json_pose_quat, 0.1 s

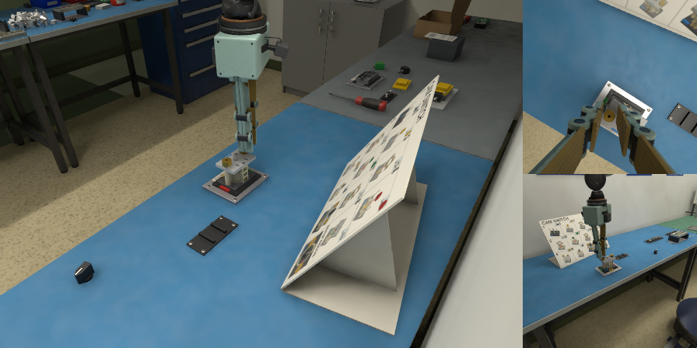R 739 449 112, 1 0 -100, -9 -100 0, 25. Base. Camera 865 -277 553, -10 80 -59, 99 12 -1
{"arm": {"position": [0.739, 0.449, 0.112], "rotation": [0.000, 0.999, -0.045, 0.003], "gripper": 0.025}, "base": [0.000, 0.000, 0.000]}

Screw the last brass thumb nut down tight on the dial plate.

{"arm": {"position": [0.739, 0.452, 0.113], "rotation": [0.000, 0.992, 0.129, 0.003]}}
